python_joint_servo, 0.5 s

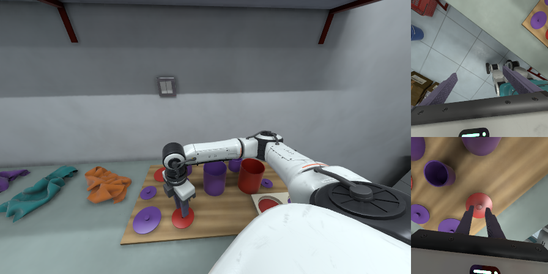R joints 62 53 -71 114 -107 94 -26, 406 -233 72, 0 0 -100, -99 10 0, 32. L joints 139 62 -98 109 126 -115 54, 330 299 411, 0 0 -100, 0 -100 0, 128. Torso joints 385. Base. Head -47 31. Camera 131 -66 577, 58 -63 -51, -74 -68 0
right.servo_j([1.078, 0.918, -1.236, 1.991, -1.863, 1.635, -0.452])
right.gripper.move(0.032)
left.servo_j([2.434, 1.077, -1.710, 1.901, 2.191, -2.009, 0.937])
left.gripper.move(0.128)
torso.move(0.385)
base.move(0.000, 0.000, 0.000)
head.move(-0.826, 0.539)

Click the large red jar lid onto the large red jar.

right.servo_j([1.063, 0.919, -1.243, 1.986, -1.881, 1.614, -0.456])
